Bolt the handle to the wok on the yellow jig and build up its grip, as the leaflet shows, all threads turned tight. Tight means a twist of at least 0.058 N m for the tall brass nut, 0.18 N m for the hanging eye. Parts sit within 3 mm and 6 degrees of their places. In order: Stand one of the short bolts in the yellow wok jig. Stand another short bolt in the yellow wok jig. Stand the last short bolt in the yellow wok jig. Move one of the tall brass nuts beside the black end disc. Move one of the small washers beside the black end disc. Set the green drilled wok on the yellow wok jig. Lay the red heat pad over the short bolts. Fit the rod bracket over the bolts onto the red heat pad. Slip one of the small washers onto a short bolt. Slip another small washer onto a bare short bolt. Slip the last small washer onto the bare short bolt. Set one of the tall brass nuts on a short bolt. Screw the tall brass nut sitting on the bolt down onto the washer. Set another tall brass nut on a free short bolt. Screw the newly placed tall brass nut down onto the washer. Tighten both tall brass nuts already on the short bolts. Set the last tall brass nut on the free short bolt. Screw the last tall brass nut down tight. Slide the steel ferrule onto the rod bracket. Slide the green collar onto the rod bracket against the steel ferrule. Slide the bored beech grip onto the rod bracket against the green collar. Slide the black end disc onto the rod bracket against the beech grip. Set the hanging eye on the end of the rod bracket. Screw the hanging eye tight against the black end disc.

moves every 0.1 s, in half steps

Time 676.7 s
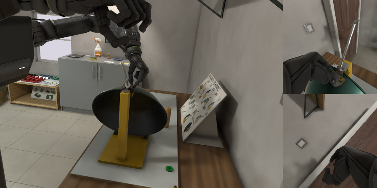C519 R497510343563577490576436489011t514523591i514556592m505536562r492534555l483533550e398526309 L495559440475591467420500560000t513468604i514452605m506463553r492466548l482465544e443508529

L501500497498538501500r499499499l500499499
L501500497498540501500
L501500497498540501500
L498498497500540500500e519522478
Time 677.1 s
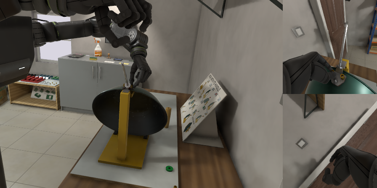C519 R497510344563577490576436489011t514523591i514556592m505536562r492534555l483533550e398526309 L495560440467591473436500577000t516468604i514453604m506463553r491465547l482464543e446514527

L498498497500540500500
L497498495500540500500
L496498501500496500500
hold
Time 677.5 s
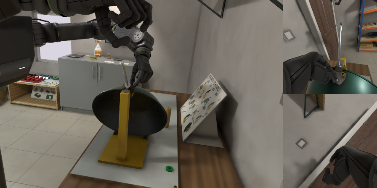C519 R497510343563577490576436489011t514523591i514556592m505536562r492534555l483533550e398526309 L495560440464591477445500584000t516468604i514453604m506463553r491465547l482464543e449517524

Lt502462475i509536474r500499500
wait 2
Lt502468482i507532480
Lt500487495i502513495
Lt500501500i500499500
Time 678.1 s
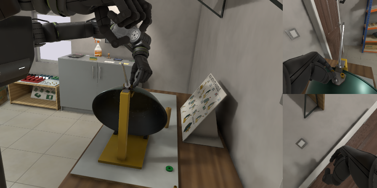C519 R497510343563577490576436489011t514523591i514556592m505536562r492534555l483533550e398526309 L495559440466591475441500581000t515469604i513452605m506463553r491464547l482464543e447516526

Li500499500
Lt500501500i500498500
Lt500501500i500498500
hold
Lt501501499
Li500501499
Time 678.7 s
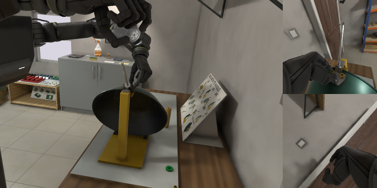C519 R497510343563577490576436489011t514523591i514556592m505536562r492534555l483533550e398526309 L495559439466591475441500581003t515472604i513449605m506463553r491464547l482464543e447516526

Li500502500
Lt499502500i500501500m500501502r500500501l500501501
Lt499502501
Lm500501502
Lm500500502r500500501l500500501
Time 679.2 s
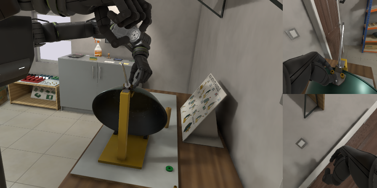C519 R497510343563577490576436489011t514523591i514556592m505536562r492534555l483533550e398526309 L495559439466591475441500581004t515473604i513449605m506464555r491464548l481465544e447516526

Lr500500501
Lt499500500l501500501
Lr500501501
hold
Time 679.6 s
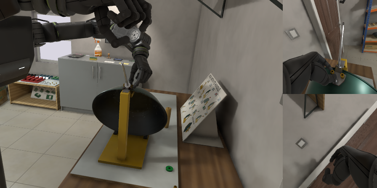C519 R497510343563577490576436489011t514523591i514556592m505536562r492534555l483533550e398526309 L495559439466591475441500581004t514473604i513449605m506464556r491465549l482465545e447516526

hold
Lt500501500
L497498502500484500500l500500501
L495498503502452499500
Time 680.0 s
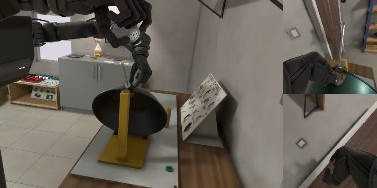C519 R497510343563577490576436489011t514523591i514556592m505536562r492534555l483533550e398526309 L495559439467591474437500578004t514473604i513450605m506464556r491465550l482465545e447515526

L493496504502422499500e468432521
L491496504500408500500
L488498503498404501500m500500501r500500501e476426499
L487498502498400501500e491454489
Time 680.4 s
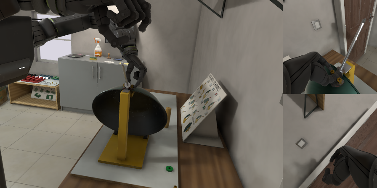C519 R497510343563577490576436489011t514523591i514556592m505536562r492534555l483533550e398526309 L494560440483591462407498536005t514474604i513448605m506464556r491465550l482465546e442503529

L491498501499396498500
L494496502498394497500
L494496499497406495500t501500500
L496496498498438497500
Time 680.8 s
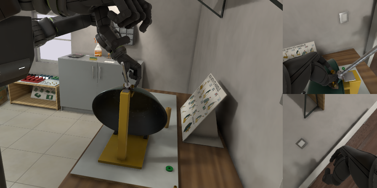C519 R497510343563577490576436489011t514523591i514556592m505536562r492534555l483533550e398526309 L494559440508591458402499480004t514473604i513449605m506464557r491465550l482465546e444500524

L497496499
hold
hold
Lt502501500
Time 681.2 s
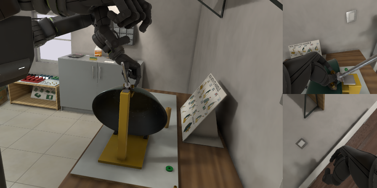C519 R497510343563577490576436489011t514523591i514556592m505536562r492534555l483533550e398526309 L494559440511591459404500473004t513473604i513449605m506464557r491465550l482465546e445499522

Lt500501501i500500501m499500506r500501505l501502504
Lt499498501i500503501
L498502501t499497501
Lt500496501i501506500
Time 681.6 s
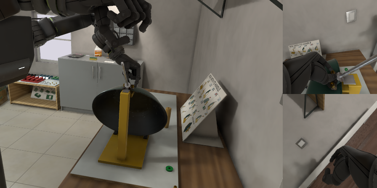C519 R497510343563577490576436489011t514523591i514556592m505536562r492534555l483533550e398526309 L494559440511591459404500473002t513472605i513450606m505464562r492466555l482467549e445499522

Lt500495500i500502499
Lt501487495i502515494m500500499
Lt504472485i506530483m500500497r500500498l500500498
Lt505466479i508535477
Lt503474487i506528485m501500497r500500497l501500498
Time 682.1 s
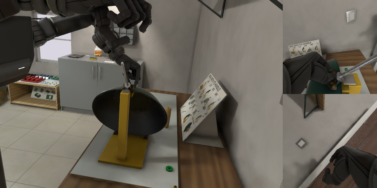C519 R497510343563577490576436489011t514523591i514556592m505536562r492534555l483533550e398526309 L494559440511591459404500473000t513469604i513453605m505463560r492466554l482467548e445499522

Lt502481492i504521490m501500497l501499498
Lr500500498
L497500499m500500497r500500498l500500498
Le501494494
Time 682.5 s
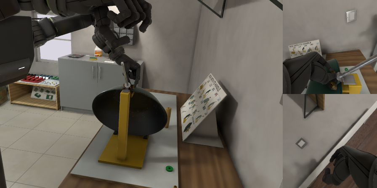C519 R497510343563577490576436489011t514523591i514556592m505536562r492534555l483533550e398526309 L494559440511591459404500473000t513469604i514453606m506463557r492466551l483467546e445499522

Lm500500497r500500498l500500498
hold
Lm500500498r500499498l500499498
Lt503477489i505525487m500499498r500499498
Lt504473486i506529484
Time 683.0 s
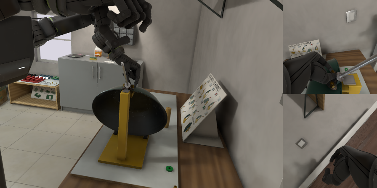C519 R497510343563577490576436489011t514523591i514556592m505536562r492534555l483533550e398526309 L494559440511591459404500473000t513469604i513453606m506462553r492465548l482466543e445499521

Lt505469483i507532480r500499499l500499499
L498500501500512500500r500499499
L499500503500526500500t503476489i505525487m500500499
L501500502500538500500t502481492i504521490r500499499l500499499
L501498502500544500500t502482492i504520490
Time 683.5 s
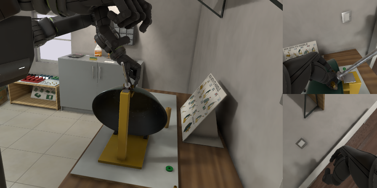C519 R497510343563577490576436489011t514523591i514556592m505536562r492534555l483533550e398526309 L494560440506591459401499484000t513467603i514455605m506462552r492464547l482465543e444500524

L501498502500544500500
L500498500499544498500e489504517
L500498500499546498500
L500498500499546498500
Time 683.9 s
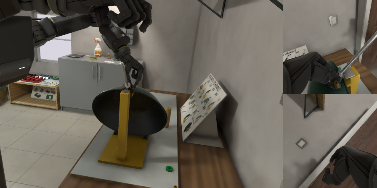C519 R497510343563577490576436489011t514523591i514556592m505536562r492534555l483533550e398526309 L494560440495591459401500510000t515468604i514454605m506462552r492464547l482464542e442501527

L500498500500546500500
L499498498500544500500t498480491i504521490l500500501
L499498498500532500500t498476489i505525487
L497498499499518498500t498472486i506529484
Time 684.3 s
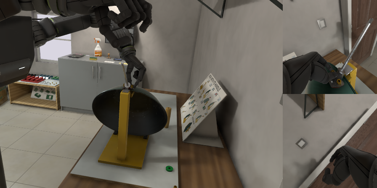C519 R497510343563577490576436489011t514523591i514556592m505536562r492534555l483533550e398526309 L495559440485591461406499535000t516469604i513453605m506462552r492464547l482464543e441502529

Lt497475489i505526487
Lt498475488i505526486
Lt497480491i504522489
hold
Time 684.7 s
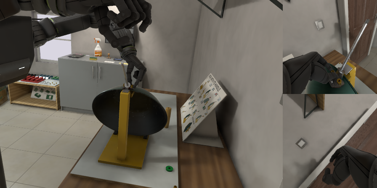C519 R497510343563577490576436489011t514523591i514556592m505536562r492534555l483533550e398526309 L495559440484591461407500537000t514469604i514453606m506462552r492464547l481464543e441503529

hold
Lt500477490i504524488
Lt500487495i502514494
Lt502500500i500500501
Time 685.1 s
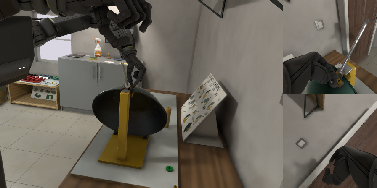C519 R497510343563577490576436489011t514523591i514556592m505536562r492534555l483533550e398526309 L494559440484591461407500537000t512467603i514456605m506462552r492464547l482464543e441503529

Lt502504501i500497501
Lt501504501i500497500
Lt501504500i500497499
Lt500504500i499497499
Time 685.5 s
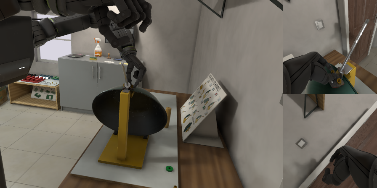C519 R497510343563577490576436489011t514523591i514556592m505536562r492534555l483533550e398526309 L494559440484591461407500537001t514471604i514451606m506462552r492464547l482464543e441503529

Lt500505500i499496500
hold
Lt500504500i500499500
hold
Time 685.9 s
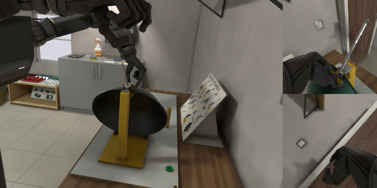C519 R497510343563577490576436489011t514523591i514556592m505536562r492534555l483533550e398526309 L494559440484591461407500537007t514475604i513447606m506462552r492464547l482464543e441503529

Lt499502500
hold
hold
Lt499500500
hold
Lt500499500
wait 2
L497498499500496500500
L497498499500492500500t500499500e502490492
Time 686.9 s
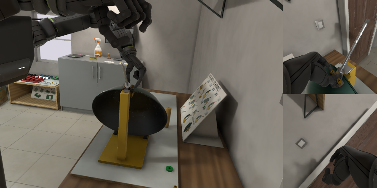C519 R497510343563577490576436489011t514523591i514556592m505536562r492534555l483533550e398526309 L494559440485591461407500536008t513476604i514448605m506462552r492464547l482464543e441503529

L497498499500492500500
Lt500498500i500499500m500501503r500500501l500500501
Lm500501505
Li499500500m500501507r500502505l500501503
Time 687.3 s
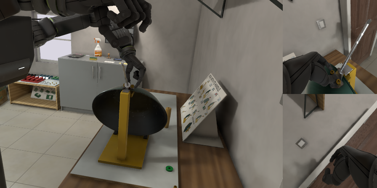C519 R497510343563577490576436489011t514523591i514556592m505536562r492534555l483533550e398526309 L494559439486591461406500534006t514474604i514447605m506463555r492464547l481464544e441501528

Lt499500501m500500504r500501503l501502505
Lr500502505l500502503
Lt499497500i500505500m499500504r500501505l501502504
Lt500495500
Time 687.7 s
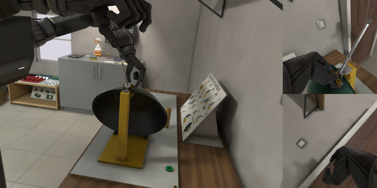C519 R497510343563577490576436489011t514523591i514556592m505536562r492534555l483533550e398526309 L494559439486591461406500534003t513473605i513449606m505464560r492466554l482467549e441501528

Lt500495500i501505500
Lt500495500i500502500l500500501
Lt501485494i503516493m500500499r500500499l500499499
Lt503471484i506531482m500500497r500500498l500500498
Lt505466479i508535476
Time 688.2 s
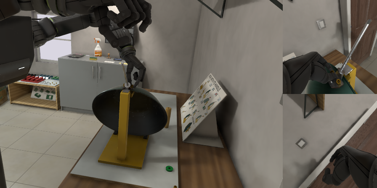C519 R497510343563577490576436489011t514523591i514556592m505536562r492534555l483533550e398526309 L494559440486591461406500534000t513469604i514453605m505464561r492466554l482467549e441501528

Lt504472485i506528484m500500497r500500497l501500498
Lt502480491i504520490m500500497l501500498
Lt502482492i504519491r500500498
L497500502m500500497r500500498l500500498
Lr500500498l500500498
L497500502
Lm500500498r500500498l500499498
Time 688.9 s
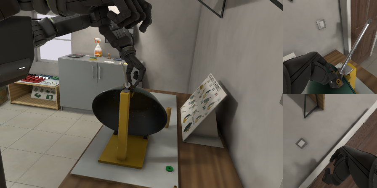C519 R497510343563577490576436489011t514523591i514556592m505536562r492534555l483533550e398526309 L494559439486591461406500534000t513469604i513453605m505463555r492467549l482467544e441501528

hold
hold
Lt501481492m500499498r499499499l500499499
hold
hold
hold
Li504519491r500499499
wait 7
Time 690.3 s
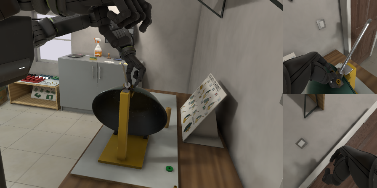C519 R497510343563577490576436489011t514523591i514556592m505536562r492534555l483533550e398526309 L494559440486591461406500534000t513468603i514454605m505462553r491465547l482465543e441501528

hold
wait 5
L498500501500508500500
L498500501500522500500
L500500500500534500500
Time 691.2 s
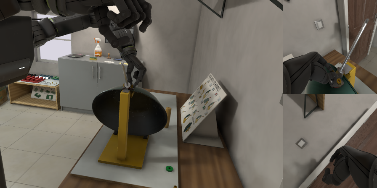C519 R497510343563577490576436489011t514523591i514556592m505536562r492534555l483533550e398526309 L494560440483591462408500540000t513467603i514455604m505462553r491465547l482465543e441502528

L500500500500542500500
L500500500500540500500
L499498498500532500500t501484493r500499500l500499500
L499498498500522500500
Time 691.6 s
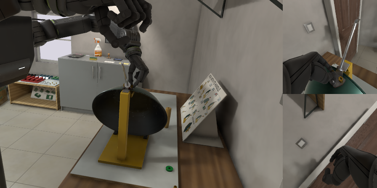C519 R497510343563577490576436489011t514523591i514556592m505536562r492534555l483533550e398526309 L495560439475591467419499559000t514467603i514456604m505462553r491464547l482465543e443508529

L497498499500516500500
L497498499497516499500
L498498501499516498500
L498498501500520500500
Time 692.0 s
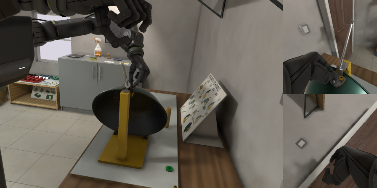C519 R497510343563577490576436489011t514523591i514556592m505536562r492534555l483533550e398526309 L495560439473591468424500565000t515467603i514455604m505462553r491464547l482464543e444511528

L497500499500530500500e514518486
L499500498500532500500
L499500498500528500500
L497498499500522500500t498480491i504520490
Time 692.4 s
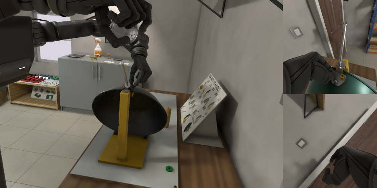C519 R497510343563577490576436489011t514523591i514556592m505536562r492534555l483533550e398526309 L495560439467591474437500577000t517468604i514455604m505462553r491464547l482464543e446513526

L497498502500494500500t497477489i504522488
L497498502500488500500i504521489
Lt499479490
hold
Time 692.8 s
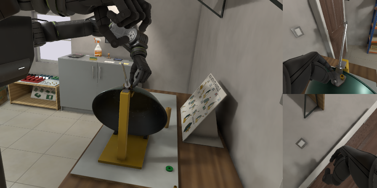C519 R497510343563577490576436489011t514523591i514556592m505536562r492534555l483533550e398526309 L495560439468591473434500575000t516467603i514455604m505462553r491464547l482464543e446513527

hold
Lt499483493i503518492
Li503517492
Lt499489496i502511495
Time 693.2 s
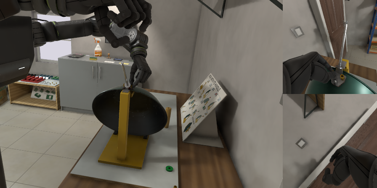C519 R497510343563577490576436489011t514523591i514556592m505536562r492534555l483533550e398526309 L495560439468591473434500575000t517467604i514456605m505462553r491464547l482464543e446513527

Lt500497499i501503499
Lt500501500i500499500
Lt500501500i500499500
Lt499502500i499498500
Lt500502500i500498500
Lt500503499i500497499
Lt499502500i499497500m500500501r500501501l500501501
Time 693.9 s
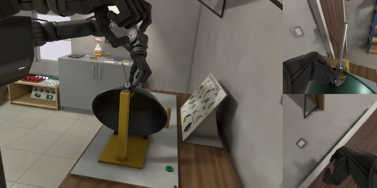C519 R497510343563577490576436489011t514523591i514556592m505536562r492534555l483533550e398526309 L495560439468591473434500575000t517470604i514452605m505462553r491464547l482464543e446513527

Li499498500m500501502r500501502l500501502
Lt498502501i499498501m500499503r500500503l500502504
Lt498501500i500498500m500501505r500500503
Lt498501500
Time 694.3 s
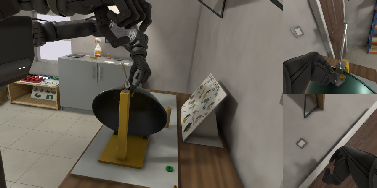C519 R497510343563577490576436489011t514523591i514556592m505536562r492534555l483533550e398526309 L495560439468591473434500575004t515472604i513449605m505462556r492464550l482466546e446513527

Lr500500502l500500501
Lr500500501
Lt498501500m500500501r500501501
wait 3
L496500505500466500500r500500501
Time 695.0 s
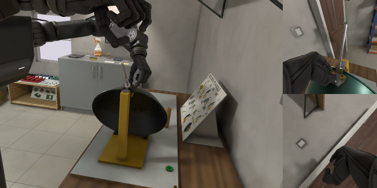C519 R497510343563577490576436489011t514523591i514556592m505536562r492534555l483533550e398526309 L495560439468591472433499575005t514473604i513448605m505464559r492465552l482466547e446513527

L494500506500432500500
L492498506497428499500t498500501e472430509
L491498504496454498500
hold
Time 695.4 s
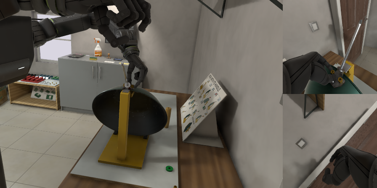C519 R497510343563577490576436489011t514523591i514556592m505536562r492534555l483533550e398526309 L494559440480591463412500548004t513472604i513448605m505464559r492465553l482466547e442504529

hold
Lt500501500
L498500501
Lt500501500
Lt499497500i499501501m500500503r500501503l500501503
Lt500495500i500502501
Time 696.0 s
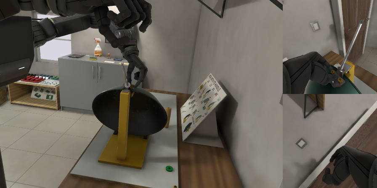C519 R497510343563577490576436489011t514523591i514556592m505536562r492534555l483533550e398526309 L495559440481591463412500547004t513473605i513448605m505464560r492466553l482467548e442503529

L498502501i500504500
Lt500494500i501506500
Lt499498499i500503499
Lt501481492i503518492m500500499r500500498l501500499
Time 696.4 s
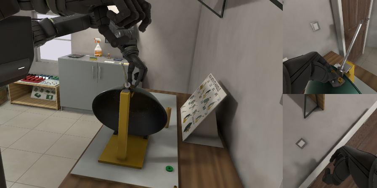C519 R497510343563577490576436489011t514523591i514556592m505536562r492534555l483533550e398526309 L494559440481591463412500547000t514470605i513450606m505464562r492466556l482467550e442503529

Lt504467481i507532480m500500497l501500498
Lt506459472i510538471r500500497
Lt506462474i509535474m500500497l501500498
Lt504467478i507530478m500500497r500500498l501500498
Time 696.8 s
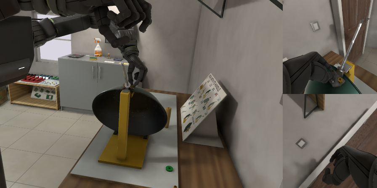C519 R497510343563577490576436489011t514523591i514556592m505536562r492534555l483533550e398526309 L495560440481591463412500547000t514465603i514455604m505463559r492466553l483467548e442503529

Lt505464475i508533475r500500498
Lt504467478i507531478m500500497r500500498l500500498
Lt503473484i505525485r500500498l500500498
Lt503474486i505523487m500500498r500500498l500500498
Lt503479490i504519490m500500498r500500498l500500498
Lt503480491i503517491m500500498r500499498
Lt502483493i503515493m500500498r500499498l500499499
Lm500499498
